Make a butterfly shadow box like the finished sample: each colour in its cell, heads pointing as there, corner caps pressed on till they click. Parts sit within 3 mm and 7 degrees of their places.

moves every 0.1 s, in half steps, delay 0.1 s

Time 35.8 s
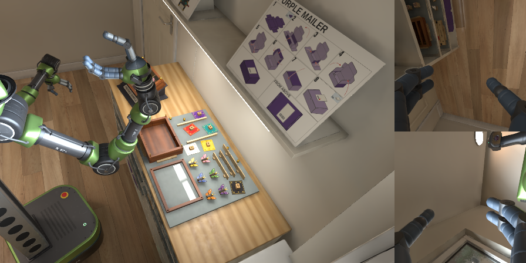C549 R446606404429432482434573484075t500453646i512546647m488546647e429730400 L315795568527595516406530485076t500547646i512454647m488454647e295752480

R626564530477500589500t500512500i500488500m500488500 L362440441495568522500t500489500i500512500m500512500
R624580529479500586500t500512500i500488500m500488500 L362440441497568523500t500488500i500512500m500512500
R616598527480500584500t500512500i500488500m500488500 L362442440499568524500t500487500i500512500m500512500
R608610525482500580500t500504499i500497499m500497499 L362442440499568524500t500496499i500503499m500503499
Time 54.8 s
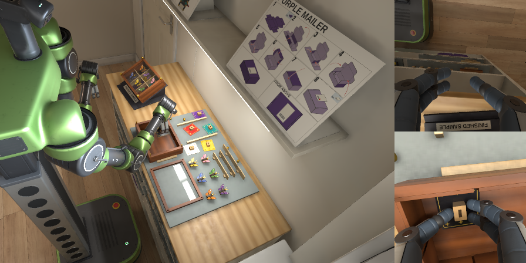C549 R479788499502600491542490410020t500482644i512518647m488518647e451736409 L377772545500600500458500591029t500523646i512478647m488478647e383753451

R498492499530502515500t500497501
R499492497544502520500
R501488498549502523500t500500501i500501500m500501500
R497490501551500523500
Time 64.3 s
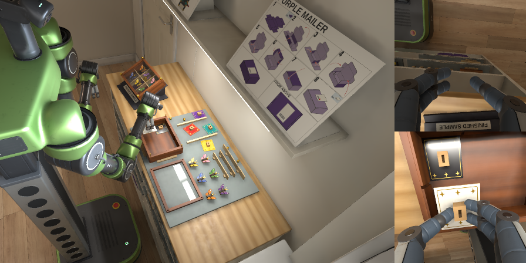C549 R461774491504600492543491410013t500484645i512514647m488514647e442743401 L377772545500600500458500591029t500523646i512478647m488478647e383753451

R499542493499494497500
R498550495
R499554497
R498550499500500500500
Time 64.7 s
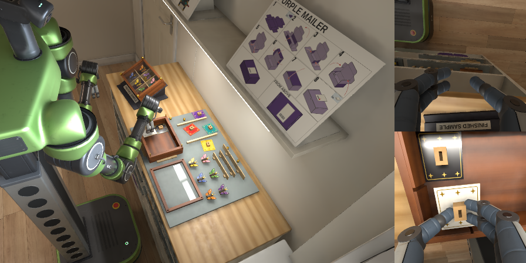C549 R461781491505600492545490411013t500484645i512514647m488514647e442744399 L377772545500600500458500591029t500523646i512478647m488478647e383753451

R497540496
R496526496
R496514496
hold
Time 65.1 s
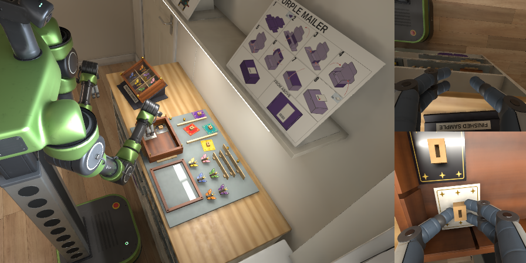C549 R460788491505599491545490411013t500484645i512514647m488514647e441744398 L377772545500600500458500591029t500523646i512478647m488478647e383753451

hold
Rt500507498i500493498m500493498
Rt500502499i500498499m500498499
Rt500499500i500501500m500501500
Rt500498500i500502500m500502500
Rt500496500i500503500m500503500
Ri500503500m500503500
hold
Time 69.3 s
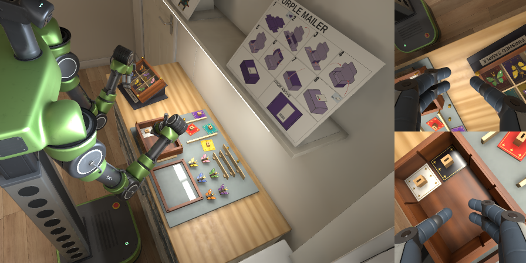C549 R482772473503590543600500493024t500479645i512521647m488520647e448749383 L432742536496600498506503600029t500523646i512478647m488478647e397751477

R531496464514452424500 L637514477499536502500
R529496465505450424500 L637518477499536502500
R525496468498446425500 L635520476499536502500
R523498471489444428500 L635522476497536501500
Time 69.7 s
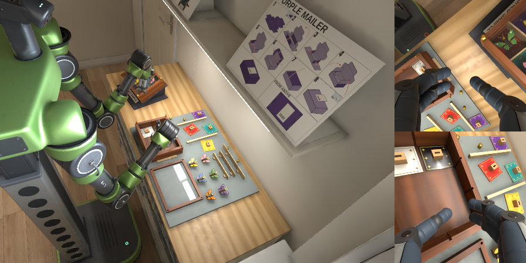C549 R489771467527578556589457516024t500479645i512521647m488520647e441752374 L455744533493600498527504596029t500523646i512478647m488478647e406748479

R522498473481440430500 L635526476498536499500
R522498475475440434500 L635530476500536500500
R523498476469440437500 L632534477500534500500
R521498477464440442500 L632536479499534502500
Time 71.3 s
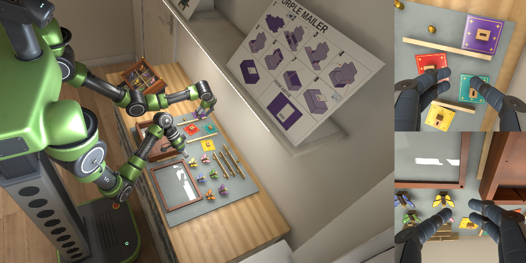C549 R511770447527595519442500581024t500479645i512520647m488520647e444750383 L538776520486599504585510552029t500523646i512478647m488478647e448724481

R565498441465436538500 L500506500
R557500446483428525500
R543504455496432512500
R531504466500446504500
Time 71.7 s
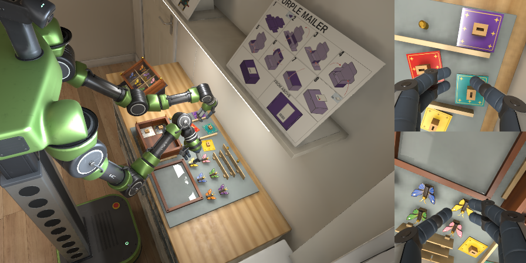C549 R522770437502600499417502556024t500479645i512520647m488520647e453746387 L539779520487599505586509551029t500523646i512478647m488478647e448723481

R517502479502468501500
L497498501
hold
hold
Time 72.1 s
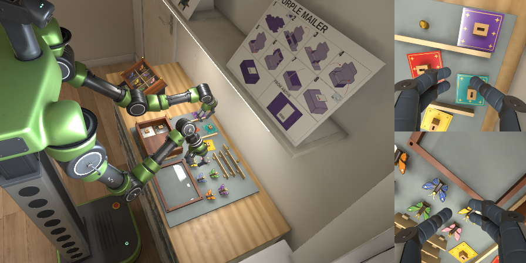C549 R526771433500600500406500534024t500479645i512520647m488520647e452748383 L539779520487599505586509551029t500523646i512478647m488478647e448724481

hold
R498500499500500500500
hold
B501499500
R498498499 B506492500
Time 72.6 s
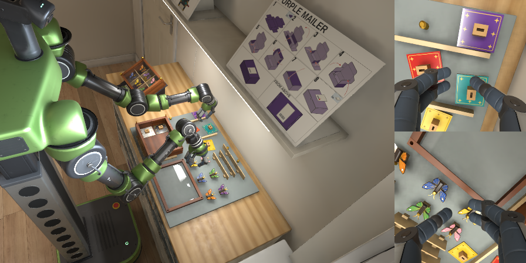C549 R526771433500600500406500534024t500479645i512520647m488520647e452748382 L539779520487599505586509551029t500523646i512478647m488478647e448724481

B513482500
B518474500
B518475500
B511485500
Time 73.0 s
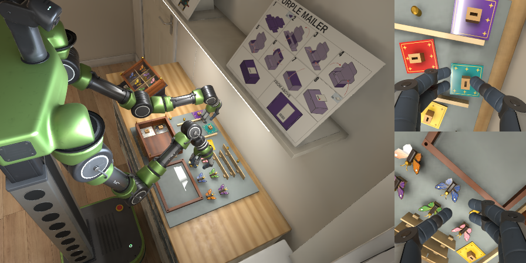C549 R534771428500600500406500534024t500479645i512520647m488520647e459748379 L547779515487599505586509551029t500523646i512478647m488478647e455723477

hold
hold
hold
hold
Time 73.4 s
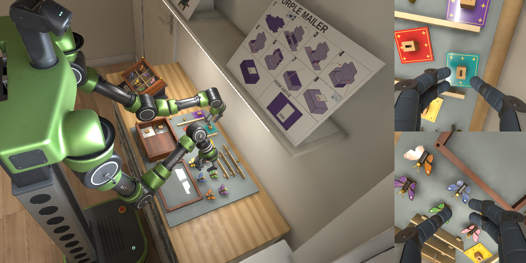C549 R536770427500600500406500534024t500479645i512520647m488520647e463748376 L549779514487599505586509551029t500523646i512478647m488478647e459724475

hold
hold
hold
hold
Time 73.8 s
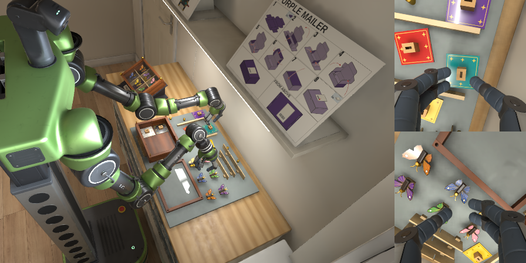C549 R537771427500600500406500534024t500479645i512520647m488520647e463748377 L550779514487599505586509551029t500523646i512478647m488478647e459723475

hold
hold
hold
hold
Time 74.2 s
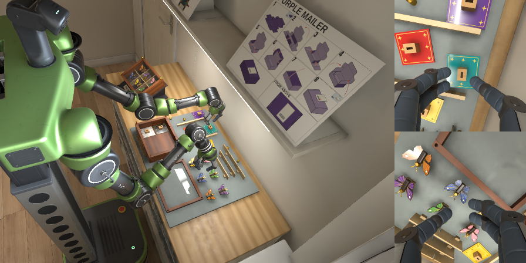C549 R536771427500600500406500534024t500479645i512520647m488520647e463748377 L549779514487599505586509551029t500523646i512478647m488478647e459724475

L503516495500498500500
L505532491500494500500
L502542492
L501542494
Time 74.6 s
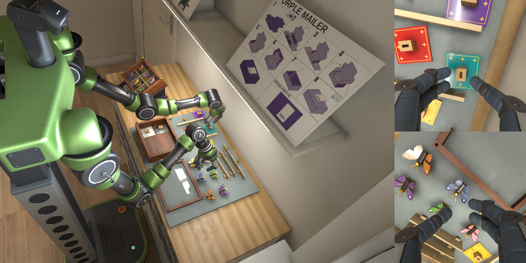C549 R536771427500600500406500534024t500479645i512520647m488520647e463748377 L550782513487599505585509552029t500523646i512478647m488478647e460723475

L499538497
L498534499
L498522499
hold
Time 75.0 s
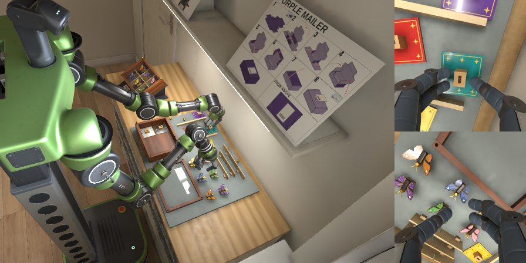C549 R536771427500600500406500534024t500479645i512520647m488520647e463748377 L550789513487599504584509553029t500523646i512478647m488478647e461722475

L496502498
Lt500501500
hold
Lt500501500
Lt500496500i500505500m500505500
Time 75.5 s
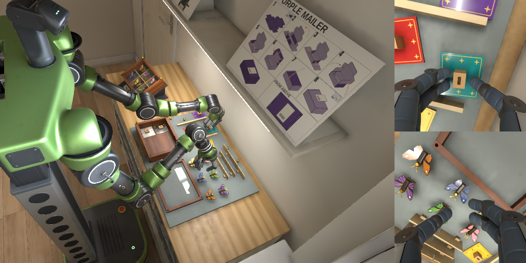C549 R536771427500600500406500534024t500479645i512520647m488520647e463748377 L550789513487599505584508553028t500523645i512478647m488478647e461722475

hold
Lt500496500i500505500m500505500
Lt500496500i500505500m500505500
Lt500496500i500502500m500505500
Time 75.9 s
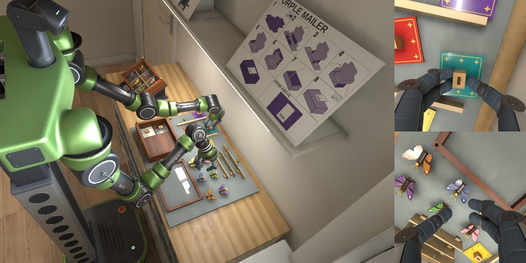C549 R536771427500600500406500534024t500479645i512520647m488520647e463748377 L551789513487599505584508553020t500519645i512482647m488482647e461722475

Lt500496501i500500499m500500499
Lt500496500m500499499
Lt500499499i500504499m500504499
Lt500496497i500508498m500509498
Lt500492496i500511497m500512497
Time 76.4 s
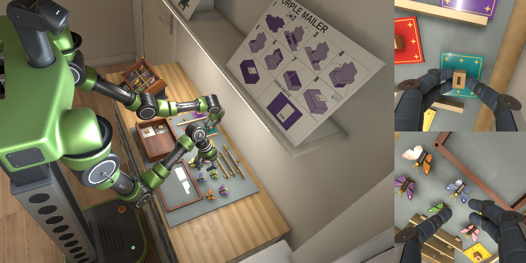C549 R536771427500600500406500534024t500479645i512520647m488520647e463748377 L550790513487599505584509553015t500515645i512483646m488483647e461722475

L496496498t500491496m500510497
L498488499i500507498
L495474497500494500500
L489456495500482500500m500508497
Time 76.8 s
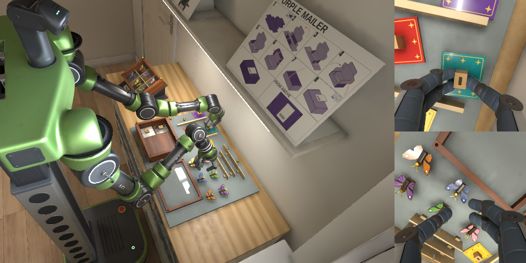C549 R536771427500600500406500534024t500479645i512520647m488520647e463748377 L550789513487599504584509553013t500516644i512485646m488486647e460722475

L481448488500462500500
L471446481500440500500
L464452478500424500500
L462460474500416500500
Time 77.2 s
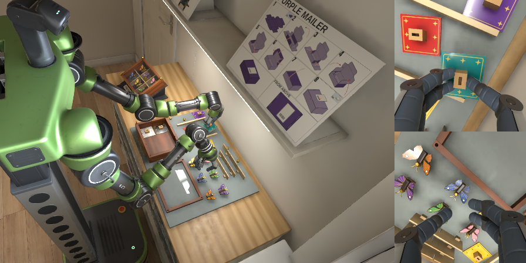C549 R536771427500600500406500534024t500479645i512520647m488520647e463748377 L547781511486599501569509571013t500516644i512485646m488485647e459724473

L459466475500412500500
L457470474502412501500
L457474474501412503500
L458476472501412503500
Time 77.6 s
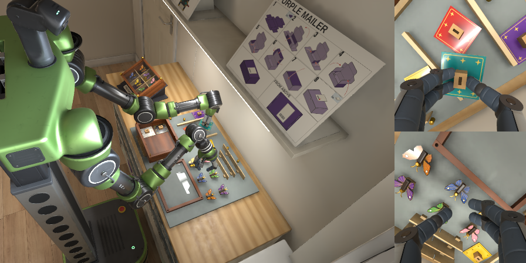C549 R536771427500600500406500534024t500479645i512520647m488520647e463748377 L541775507488599494526509596013t500516644i512485646m488485647e459725471

L457478474500410500500
L457480474500412496500
L457484474501418485500
L457488474505430464500
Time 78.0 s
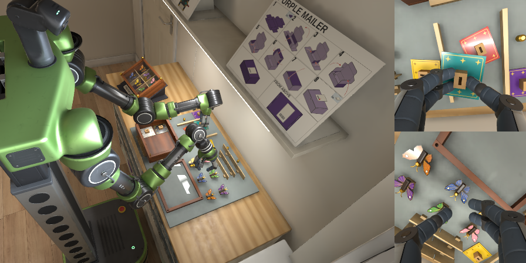C549 R537771427500600500406500534024t500479645i512520647m488520647e463748377 L534772502494599490476509597013t500516644i512485646m488485647e458726470

L457488474506440447500
L454488472505444437500
L452488471499442435500
L451490473491440437500
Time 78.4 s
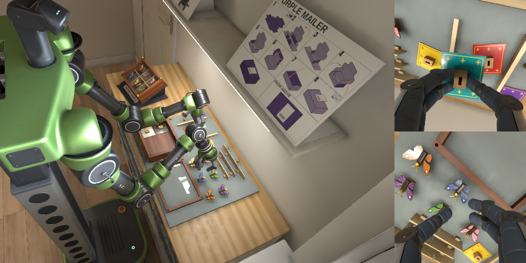C549 R536771427500600500406500534024t500479645i512520647m488520647e463748377 L528770498526596496446518582013t500516644i512485646m488485647e445737466

L453492474482438442500
L456492476475436447500
L461494476468434452500
L464494478461434458500
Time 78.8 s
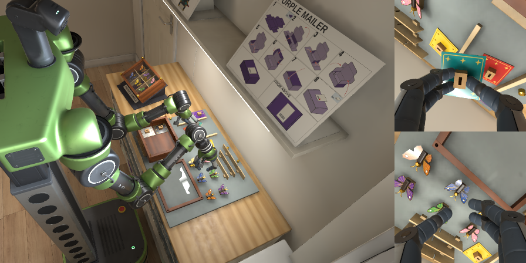C549 R536771427500600500406500534024t500479645i512520647m488520647e463748377 L521769493557582503431546556013t500516644i512485646m488485647e426747462

L468496479456434462500
L470496480452434467500
L471498481449432472500
L473496482445434477500
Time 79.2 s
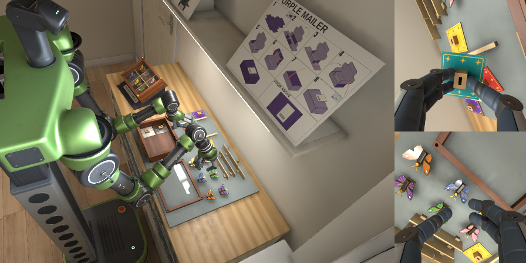C549 R536771427500600500406500534024t500479645i512520647m488520647e463748377 L516768490572569509430571514013t500516644i512485646m488485647e414751460

L473496482444434483500
L475496483441434488500
L475498483440434494500
L477496484438436498500
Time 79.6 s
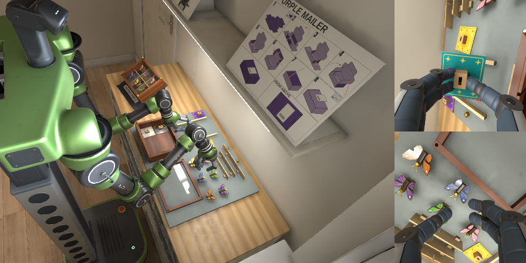C549 R536771427500600500406500534024t500479645i512520647m488520647e463748377 L512767487574566516442573464013t500516644i512485646m488485647e407752458

L475496483438436502500
L473496482438436507500
L471496481440436512500
L470496480441438519500
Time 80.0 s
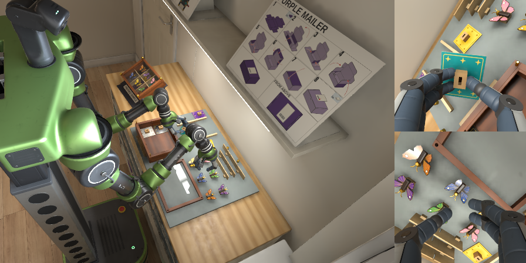C549 R536771427500600500406500534024t500479645i512520647m488520647e463748377 L508767485566573518463552423013t500516644i512485646m488485647e405753458

L467498477444438526500
L465498476448436532500
L461502471454434537500
L457504469462434544500
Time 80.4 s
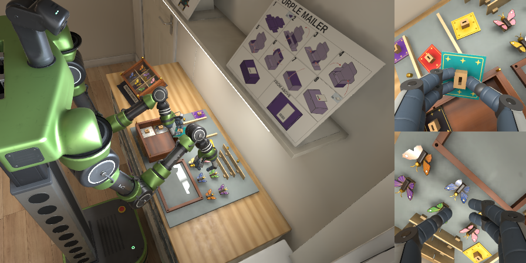C549 R536771427500600500406500534024t500479645i512520647m488520647e463748377 L502767481548587513491520402013t500516644i512485646m488485647e406752459

L454510466471434548500
L453516465481436551500
L458524468489442544500
L468532475495452529500
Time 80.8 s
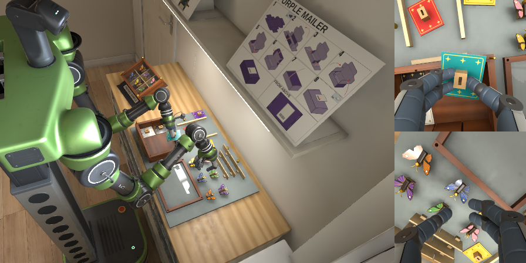C549 R536771427500600500406500534024t500479645i512520647m488520647e463748377 L494769476518598511525506403013t500516644i512485646m488485647e407752459

L479530485499466515500
L487518494500482504500
hold
hold
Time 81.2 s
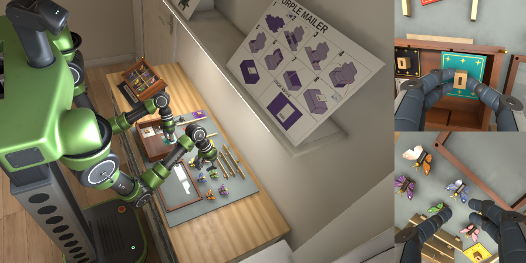C549 R536771427500600500406500534024t500479645i512520647m488520647e463748377 L491774473506599512542508410013t500516644i512485646m488485647e405753458

hold
L500514500502498501500
L499530502
L497546501
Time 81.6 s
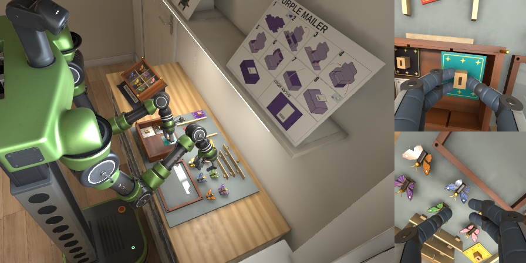C549 R536771427500600500406500534024t500479645i512520647m488520647e463748377 L491775473506599512543509410013t500516644i512485646m488485647e405753458

L497552501
L498552499
L500548500
L500536500
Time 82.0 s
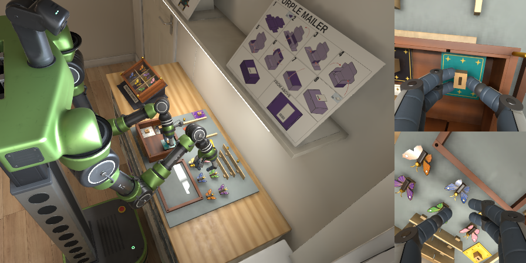C549 R536771427500600500406500534024t500479645i512520647m488520647e463748377 L491784474505599513543509410013t500516644i512485646m488485647e402753457

L502524501
hold
L500504500
hold
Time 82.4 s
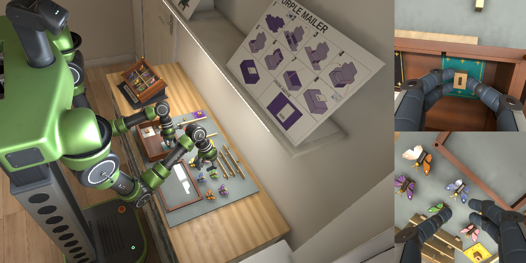C549 R536771427500600500406500534024t500479645i512520647m488520647e463748377 L491788474505599513543509410013t500516644i512485646m488485647e401753456

hold
Lt500496499i500504499m500504499
Lt500499500i500501500m500501500
Lt500501500i500498500m500499500
Lt500502500i500497500m500497500
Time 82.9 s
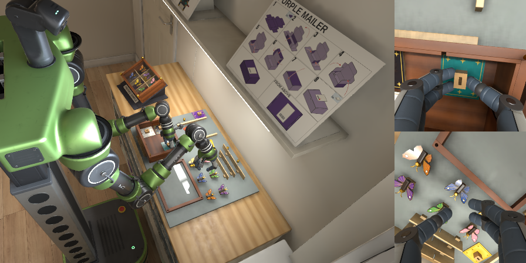C549 R536771427500600500406500534024t500479645i512520647m488520647e463748377 L491788474505599513543509410015t500516645i512485647m488485647e401753456

Lt500503500i500497500
hold
Lt500502500
hold
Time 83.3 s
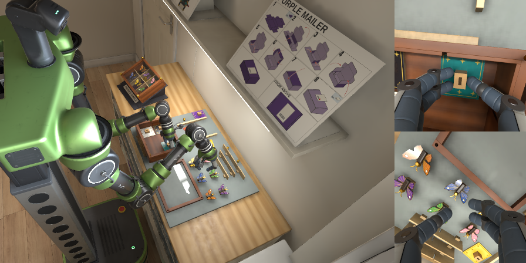C549 R536771427500600500406500534024t500479645i512520647m488520647e463748377 L491788474506599513543509410020t500519645i512481647m488482647e401753456

L499498497493500496500
L499494497477502488500t500502500
L498492499462504481500
L498490499454506477500t500501500i500499500m500498500
L497492496451506477500
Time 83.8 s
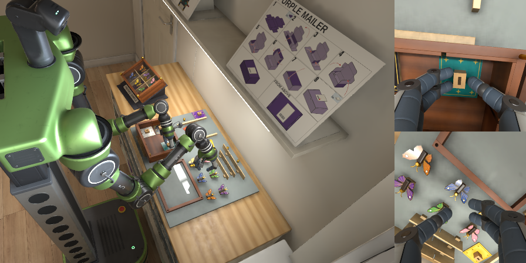C549 R536771427500600500406500534024t500479645i512520647m488520647e463748377 L491787473511599502542497409022t500520645i512481647m488482647e400753457

L499492493451506477500t500500501
L503494490458504481500
L505494485t500501501
L505498485
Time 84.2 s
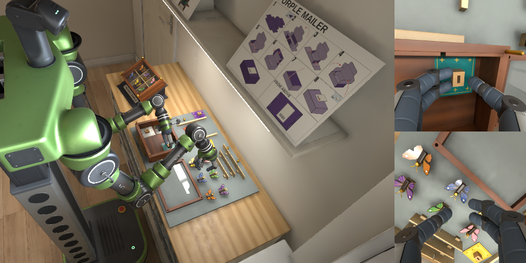C549 R536771427500600500406500534024t500479645i512520647m488520647e463748377 L492786472523594474537467413023t500521645i512480647m488480647e399753457

L505498487
L501500489
hold
hold
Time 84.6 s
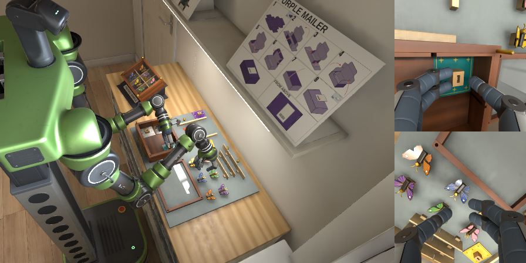C549 R536771427500600500406500534024t500479645i512520647m488520647e463748377 L493786470525592470536462415024t500521646i512480647m488480647e399753457

hold
L498482504t500502500i500498500m500498500
L496466507
L501448512502498501500
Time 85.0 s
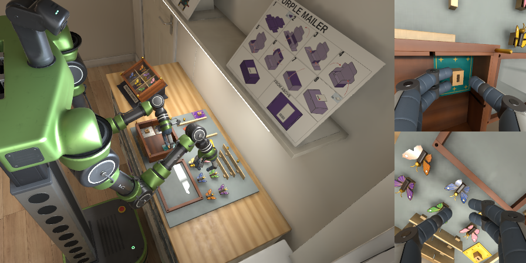C549 R536771427500600500406500534024t500479645i512520647m488520647e463748377 L493785470525592470536462415026t500522646i512479647m488479647e399753457

L509442518504496502500
L529444537513490506500
L547452557520484510500
L564470577527480514500
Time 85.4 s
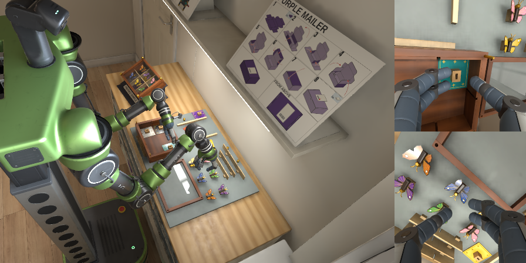C549 R536771427500600500406500534024t500479645i512520647m488520647e463748377 L495776474524594474540466415028t500523646i512478647m488478647e403753459

L574486589530476515500
L578502595531474518500
L578514598532474521500
L578522598532474521500
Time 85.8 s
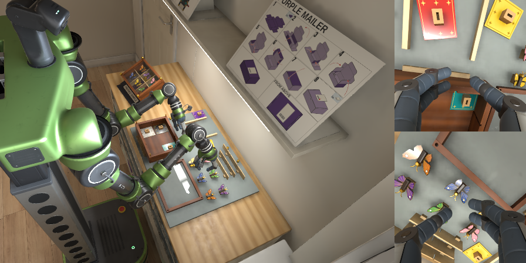C549 R537771427500600500406500534024t500479645i512520647m488520647e463748377 L507774490517598493553485417028t500523646i512478647m488478647e416750467

L577528592530476520500
L562528576525480517500
L547526557518484513500
L526516533
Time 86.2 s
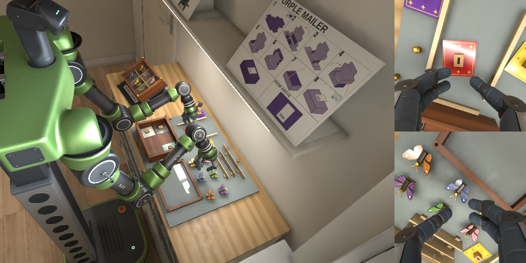C549 R536771427500600500406500534024t500479645i512520647m488520647e463748377 L519779505505599510565505424028t500523646i512478647m488478647e430744473

L511508514505496503500
hold
hold
hold
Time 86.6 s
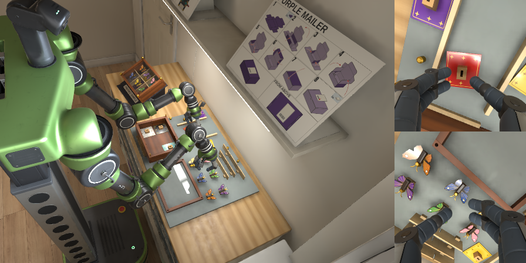C549 R536771427500600500406500534024t500479645i512520647m488520647e463748377 L522781508502599513567509426028t500523646i512478647m488478647e434742475

L499498497
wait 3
L499498497
hold
hold
L498512499
L498526499500498500500
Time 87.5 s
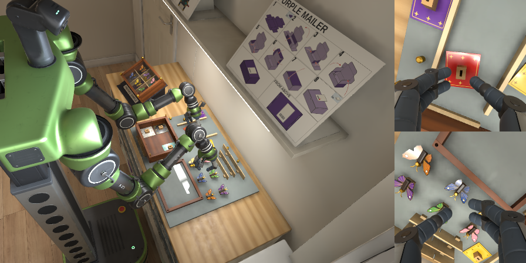C549 R536771427500600500406500534024t500479645i512520647m488520647e463748377 L522781508502599513567509426028t500523646i512478647m488478647e434742475

L498536499
L498536499
L498532499
L498528499
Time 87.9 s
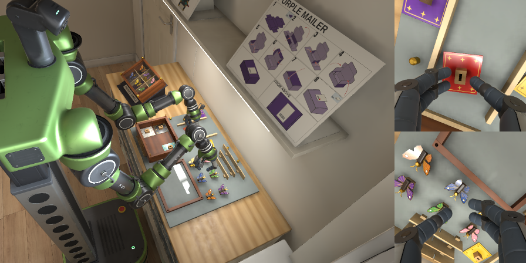C549 R536771427500600500406500534024t500479645i512520647m488520647e463748377 L522786508502599513567509426028t500523646i512478647m488478647e433742474

L498518499
hold
hold
hold
Lt500495500i500506500m500506500
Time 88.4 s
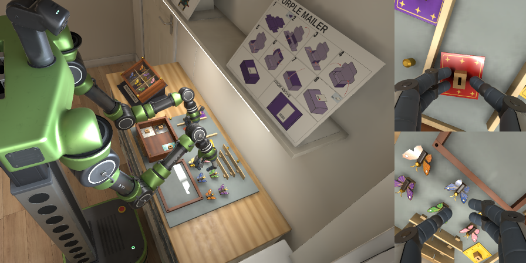C549 R536771427500600500406500534024t500479645i512520647m488520647e463748377 L522789508502599513567509426028t500523646i512478647m488478647e433743474

hold
Lt500494500i500506500m500506500
Lt500495500i500506500m500506500
Lt500495500i500501500m500501500
